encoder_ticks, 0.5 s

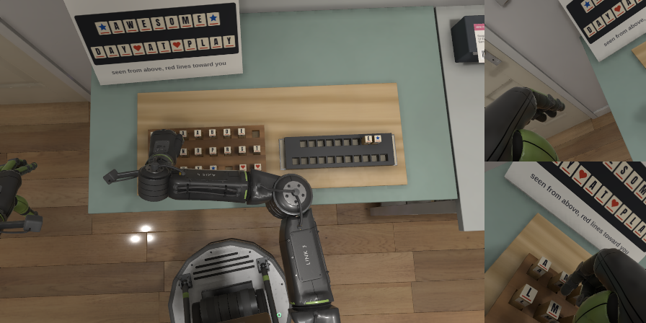R joints 83 6 -77 84 45 -98 80, 547 40 80, -1 -1 -100, 99 -17 -1, 19, tips 15 23 125, 15 71 125, 7 43 74, -10 40 66, -21 40 59. L joints 95 63 -59 106 77 -96 39, 481 314 243, 0 0 -100, -100 0 0, 96, tips 15 12 123, 21 -106 124, 4 -106 125, -13 -107 122, -28 -104 102. Torso joints 294. Base. Camera 329 -125 1060, 15 -3 -99, -20 -98 -1
2996,2117,1176,3009,2559,938,2957,19,15,23,125,15,71,125,7,43,74,-10,40,66,-21,40,59,3130,2764,1377,3256,2925,958,2489,96,15,12,123,21,-106,124,4,-106,125,-13,-107,122,-28,-104,102,294,0,0,2048

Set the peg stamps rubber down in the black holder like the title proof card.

2992,2118,1175,3012,2556,941,2959,19,15,23,125,15,71,125,7,43,74,-10,40,65,-21,40,59,3130,2764,1377,3256,2926,958,2488,96,15,12,123,21,-106,124,4,-106,125,-13,-107,122,-28,-104,102,294,0,0,2048
